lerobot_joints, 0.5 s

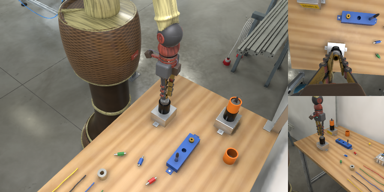R joints 22 16 41 102 0 21 -23, 462 -177 157, 1 0 -100, 0 -100 0, 19. Torso joints 410. Base. Camera 738 -794 883, -35 57 -74, 85 52 0
{"j1.pos": 22.5, "j2.pos": 15.7, "j3.pos": 40.5, "j4.pos": 102.4, "j5.pos": 0.4, "j6.pos": 20.7, "j7.pos": -22.8, "grip.pos": 15, "t1.pos": 410.4, "forward.pos": 0.0, "left.pos": 0.0, "turn_left.pos": 0.0}

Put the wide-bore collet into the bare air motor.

{"j1.pos": 22.4, "j2.pos": 15.7, "j3.pos": 40.6, "j4.pos": 102.5, "j5.pos": 0.2, "j6.pos": 20.6, "j7.pos": -22.6, "grip.pos": 26, "t1.pos": 410.4, "forward.pos": 0.2, "left.pos": 0.0, "turn_left.pos": 0.0}
